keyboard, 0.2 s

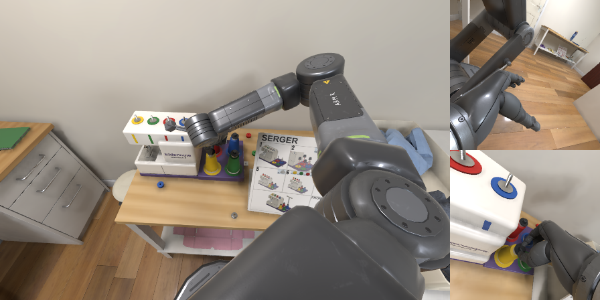R -46 505 434, -1 100 1, 26 -1 96, 4, tips 15 34 124, 16 61 126, 7 44 63, -10 42 56, -22 41 51. L -218 878 -345, 12 47 -88, -99 3 -12, 96, tips 15 12 123, 21 -106 124, 4 -106 125, -13 -107 122, -28 -104 102. Base. Head -37 49. Camera 1417, 1 76 65, 100 -1 0

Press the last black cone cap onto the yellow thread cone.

R> f6 x4
